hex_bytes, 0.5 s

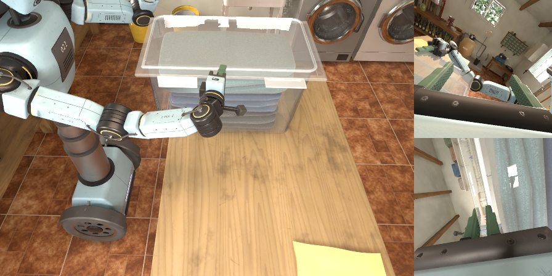R 54 566 723, 24 -1 97, 0 100 1, 12. L -180 394 917, 5 7 -100, -94 -34 -7, 110. Camera 1732, 1 78 63, 100 -1 0

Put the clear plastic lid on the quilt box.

80580C7F67B48007F8AF2800800800800800800000
